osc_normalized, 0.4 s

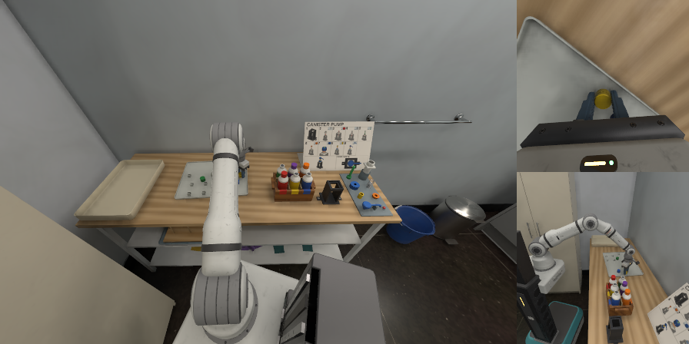R 285 -622 18, 0 0 -100, -91 42 0, 29. Base. Head -72 43. Camera -51 71 750, 22 -70 -68, -95 -31 0

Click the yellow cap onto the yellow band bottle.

[-0.001, 0.006, 0.061, 0.000, 0.000, 0.000, 0.99, 0.000, 0.000, 0.000, 0.000, 0.000]
